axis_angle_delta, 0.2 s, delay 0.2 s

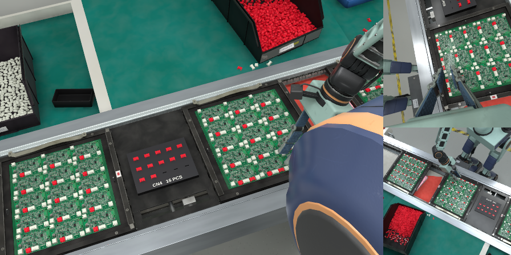R 421 113 83, -12 40 -91, 96 29 0, 22. Base. Camera -141 300 898, 62 4 -78, -1 -100 -6

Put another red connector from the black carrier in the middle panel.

position: -0.7 8.9 0.0; rotation: 0.94 0.14 -0.32 0.1
base: 0.0 0.0 0.0
